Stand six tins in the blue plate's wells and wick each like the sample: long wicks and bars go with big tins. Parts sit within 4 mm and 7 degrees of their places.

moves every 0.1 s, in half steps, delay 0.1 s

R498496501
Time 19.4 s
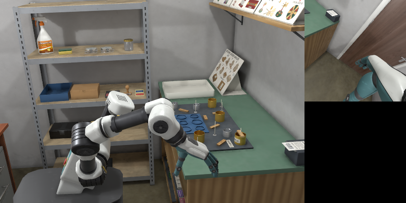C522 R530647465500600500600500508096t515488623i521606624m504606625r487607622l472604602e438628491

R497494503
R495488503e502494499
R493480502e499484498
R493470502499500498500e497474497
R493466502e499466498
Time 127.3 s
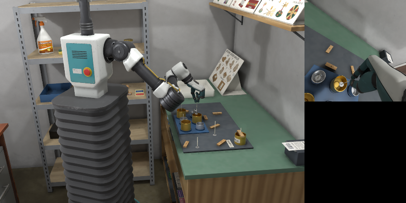C522 R563674683500600500600500491000t515536625i517550625m507544573r490540565l479539558e519640608

hold
R506498502
R512504503
R508520502
R501536502
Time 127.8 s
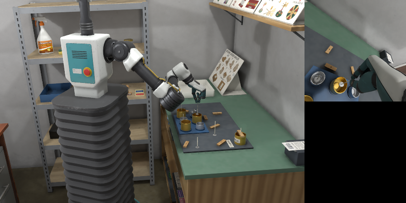C522 R564676683500600500600500491000t515536625i517550625m507544573r490540565l479539558e518641608

R498548501
R498550501
R498540499
R498526501
R498512501
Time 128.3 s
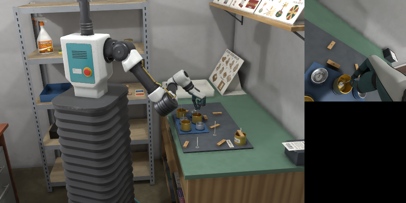C522 R564687683500600500600500491000t515536625i517550625m507544573r490540565l479539558e511648610

hold
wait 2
Rt501502499i500501500
R499494502t500499500i500501500
Rt500498500i500502501
R499492502t500496500i499505502
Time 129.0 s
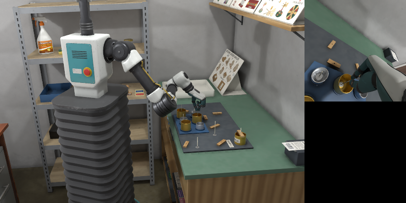C522 R564687683500600500600500491000t515535625i517549625m507544573r490540565l479539558e510648610

R499482502t500491500i498515501
R506472508t500480500i497527501m500500501r500500501l500500501
R527474527498498499500t500472499i499532499
R552482549498496499500t500477499i500525499
R572492565500494500500t500489500
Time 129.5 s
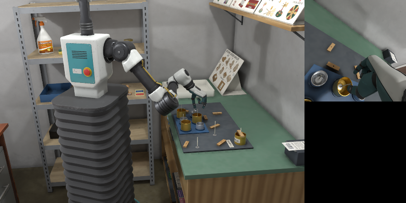C522 R568683687500600499600500492037t515510625i515581626m507544574r490540566l479539559e513648617

R582496575500492500500t500498500
R586502576500492500500
R584510575501492498500
R576528567501492498500
R564544559501492498500
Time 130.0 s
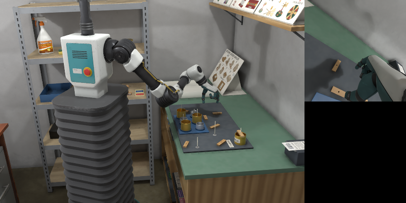C522 R588684703499600499600501498047t515505624i515589626m507544574r490540566l479539559e514647640

R548560543501494496500
R533570529501494496500
R514566515501494498500
R505552506
R498530499
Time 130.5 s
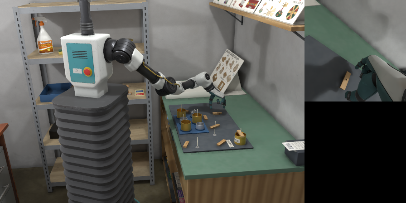C522 R599700714499600499600501504047t515505624i515589626m507544574r490540566l479539559e513641662

hold
hold
hold
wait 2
R497496497
R497494495
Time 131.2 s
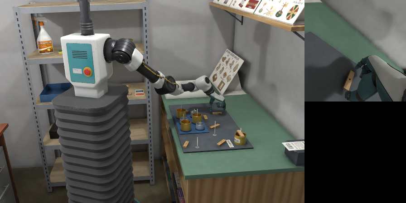C522 R600703714499600499600501504047t515505624i515589626m507544574r490540566l479539559e513641662

hold
hold
hold
R498506499501498498500t500501500i500499500
R496518499m500500499r500500499
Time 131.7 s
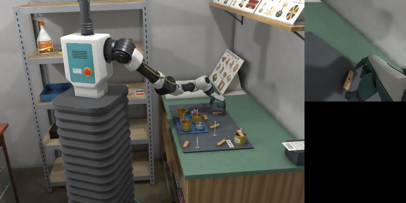C522 R600704714500600499600500505046t515505624i515589625m507544574r490540566l479539559e513641662

R494522498i499500500m499500500r499500500
R496514501t500501500i500499500
R496506499t500501500m500500499r500501499l500500499
hold
Rt500501500i500499500m500499500r500500501l501500500
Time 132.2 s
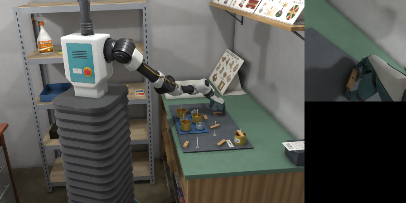C522 R599708714500600499600500505045t515506624i515588625m506544573r490540565l478539559e512640664

Rt500501500r500500501
Ri500499500m500500501
Rt500504500i500495500
Rt500504500
Rt500504500i500495500
Rt500504500i500495500
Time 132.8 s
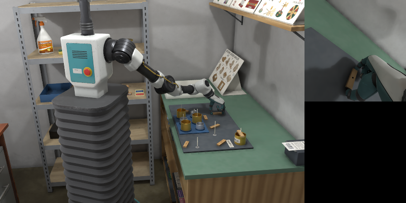C522 R599708714500600499600500505038t515510624i515583625m506544574r490540566l479539559e512640664

Rt500504500i500495500
Rt500502500i500498500
Rt501506500i501494500m500500498r500500498l500501498
Rm500500497r500500497l500500497
R496488499t500508499i500493499m500500497r500500497
R496474499i500493499m500500497r500500497l501500498
R495454496502500501500m500500497r500500497l501501498
R489436495m500500497r500500497l500501498
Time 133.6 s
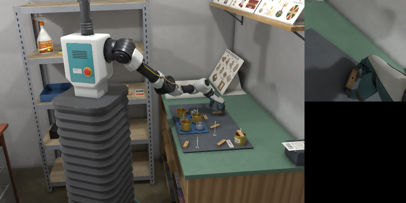C522 R599706714500600499600500505035t515512624i515580625m506544570r490540562l479539556e512641663

R473424492
R453422488500498500500m500500497r500501498l500501498
R432434484
R415454479499498502500
R405474476m500501499r499501499
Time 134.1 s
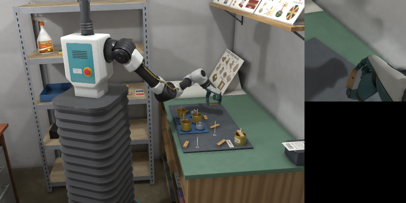C522 R591689712501600501600499506035t515512624i515580625m506544566r490541559l479541553e512647649

R399488474
R405496476
R415500479499498502500
R430504483
R450510487
